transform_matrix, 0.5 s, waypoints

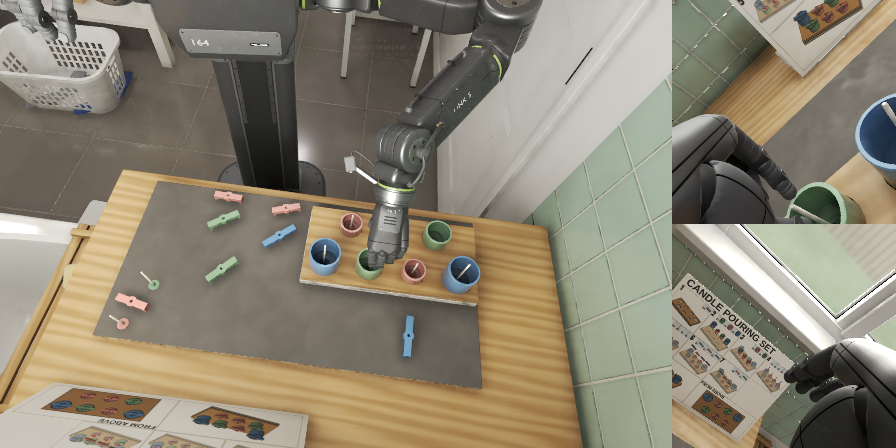R 492 -25 508, 10 -6 -99, 97 -23 11, 81, tips 13 -10 103, 18 89 104, 3 90 105, -11 90 102, -24 88 86. L 544 269 95, 6 0 -100, -98 17 -6, 8, tips 12 -24 105, 13 -52 105, 6 -37 61, -8 -33 55, -18 -33 49. Base. Camera 822 157 713, -48 7 -87, 3 100 6
right matrix: 0.239 0.966 0.102 0.492 0.971 -0.235 -0.055 -0.025 -0.030 0.112 -0.993 0.508; gripper: 0.081; thumb: 0.013 -0.010 0.103; index: 0.018 0.089 0.104; middle: 0.003 0.090 0.105; ring: -0.011 0.090 0.102; little: -0.024 0.088 0.086
left matrix: -0.172 -0.983 0.058 0.544 -0.985 0.172 0.000 0.269 -0.010 -0.057 -0.998 0.095; gripper: 0.008; thumb: 0.012 -0.024 0.105; index: 0.013 -0.052 0.105; middle: 0.006 -0.037 0.061; ring: -0.008 -0.033 0.055; little: -0.018 -0.033 0.049
base: 0.000 0.000 0.000

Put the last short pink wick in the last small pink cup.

left matrix: -0.185 -0.981 0.057 0.559 -0.983 0.185 -0.002 0.202 -0.008 -0.056 -0.998 0.148; gripper: 0.009; thumb: 0.013 -0.024 0.105; index: 0.013 -0.055 0.105; middle: 0.006 -0.037 0.063; ring: -0.008 -0.034 0.055; little: -0.018 -0.033 0.050
